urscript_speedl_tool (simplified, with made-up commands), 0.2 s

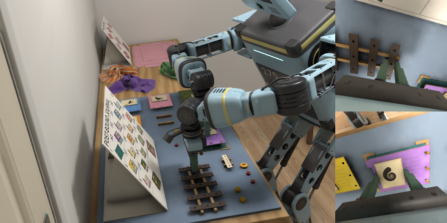R 82 718 1268, 1 100 0, 13 -1 -99, 67. L 23 730 1044, 0 100 -1, -13 1 99, 19. Base. Camera 763, -4 44 90, 100 9 0

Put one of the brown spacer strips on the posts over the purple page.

right: speedl(in_tool([0.000, 0.000, 0.046, 0.00, 0.00, 0.00]), a=5)
right: rq_move(121)
left: speedl(in_tool([0.000, 0.000, -0.034, 0.00, 0.00, 0.00]), a=5)
left: rq_move(232)
set_base([0.000, 0.000, 0.00])
